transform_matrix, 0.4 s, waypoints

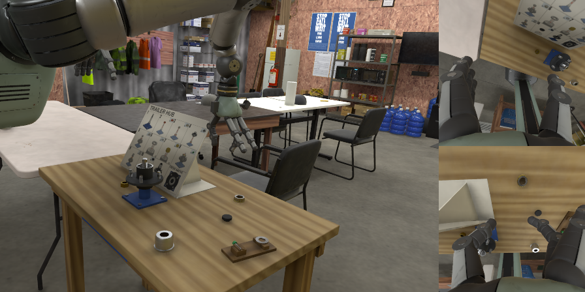R 591 -259 186, -1 0 -100, -24 -97 0, 56, tips 0 -37 145, 23 103 129, 0 36 147, -23 101 131. L 521 206 356, 0 0 -100, 0 -100 0, 126, tips 0 76 145, 23 -74 147, 0 -74 147, -23 -74 147. Base. Camera -287 -749 459, 84 48 -27, 51 -86 6
right matrix: 0.970 -0.242 -0.008 0.591 -0.242 -0.970 0.003 -0.259 -0.009 -0.001 -1.000 0.186; gripper: 0.056; thumb: 0.000 -0.037 0.145; index: 0.023 0.103 0.129; middle: 0.000 0.036 0.147; ring: -0.023 0.101 0.131
left matrix: 1.000 0.000 -0.001 0.521 0.000 -1.000 0.000 0.206 -0.001 0.000 -1.000 0.356; gripper: 0.126; thumb: 0.000 0.076 0.145; index: 0.023 -0.074 0.147; middle: 0.000 -0.074 0.147; ring: -0.023 -0.074 0.147
base: 0.000 0.000 0.000

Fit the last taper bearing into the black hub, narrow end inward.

right matrix: 0.973 -0.233 0.001 0.629 -0.233 -0.973 -0.004 -0.307 0.002 0.003 -1.000 0.092; thumb: 0.000 -0.038 0.145; ring: -0.023 0.103 0.129
left matrix: 1.000 0.000 -0.003 0.521 0.000 -1.000 0.000 0.206 -0.003 0.000 -1.000 0.356
